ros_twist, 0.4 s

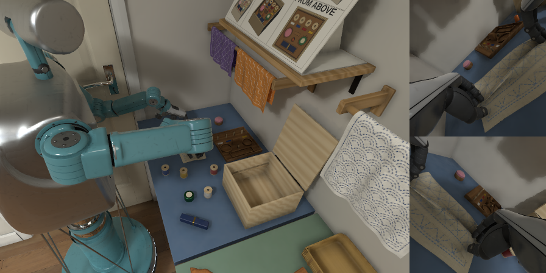R 495 -42 17, 1 0 -100, 98 -20 1, 14, tips 15 32 125, 21 61 125, 4 61 125. L 532 166 16, 1 0 -100, -98 20 -1, 13, tips 15 -32 124, 21 -61 125, 4 -61 125. Base. Camera 119 -704 807, 41 63 -67, 85 -53 2

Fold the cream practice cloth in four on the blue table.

right_twist: {linear: {x: 0.000, y: -0.001, z: -0.002}, angular: {x: 0.00, y: 0.00, z: 0.00}}
right_gripper: {position: 0.022}
right_thumb: {thumb_x: 0.000, thumb_y: -0.010, thumb_z: 0.000}
right_index: {index_x: 0.001, index_y: 0.010, index_z: -0.001}
right_middle: {middle_x: 0.000, middle_y: 0.008, middle_z: 0.000}
left_twist: {linear: {x: -0.010, y: 0.003, z: -0.007}, angular: {x: 0.00, y: 0.00, z: 0.00}}
left_gripper: {position: 0.021}
left_thumb: {thumb_x: 0.000, thumb_y: 0.008, thumb_z: 0.000}
left_index: {index_x: 0.000, index_y: -0.008, index_z: -0.002}
left_middle: {middle_x: 0.000, middle_y: -0.013, middle_z: 0.000}
cmd_vel: {linear: {x: 0.000, y: 0.000}, angular: {z: 0.000}}
